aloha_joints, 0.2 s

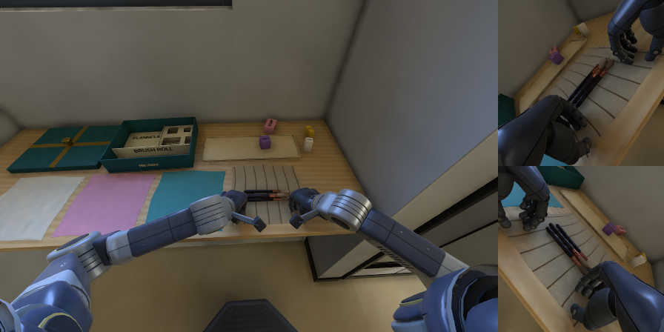R joints 78 55 -106 125 32 -67 35, 400 -178 854, 0 0 -100, 96 28 0, 21, tips 15 31 124, 21 65 125, 4 67 125, -12 63 121, -28 65 110. L joints 34 48 -94 116 19 -83 55, 402 13 854, 0 0 -100, -94 35 0, 19, tips 15 -31 123, 21 -64 125, 4 -66 125, -12 -62 122, -28 -64 109. Torso joints 556. Base. Camera 111 -5 1416, 67 -4 -74, -5 -100 0
[0.597, 0.833, -1.639, 2.017, 0.332, -1.445, 0.961, 0.20, 0.015, -0.031, 0.123, 0.021, -0.064, 0.125, 0.004, -0.066, 0.125, -0.012, -0.062, 0.122, -0.028, -0.064, 0.109, 1.364, 0.953, -1.851, 2.175, 0.556, -1.173, 0.614, 0.21, 0.015, 0.031, 0.124, 0.021, 0.065, 0.125, 0.004, 0.067, 0.125, -0.012, 0.063, 0.121, -0.028, 0.065, 0.110, 0.556, 0.000, 0.000, 0.000]

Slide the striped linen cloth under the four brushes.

[0.587, 0.835, -1.631, 2.009, 0.334, -1.444, 0.960, 0.10, 0.016, -0.042, 0.120, 0.021, -0.058, 0.123, 0.004, -0.063, 0.124, -0.012, -0.061, 0.122, -0.027, -0.063, 0.109, 1.359, 0.949, -1.851, 2.167, 0.553, -1.171, 0.614, 0.00, 0.018, 0.052, 0.115, 0.020, 0.054, 0.121, 0.004, 0.060, 0.123, -0.012, 0.063, 0.121, -0.028, 0.064, 0.110, 0.556, 0.000, 0.000, 0.000]
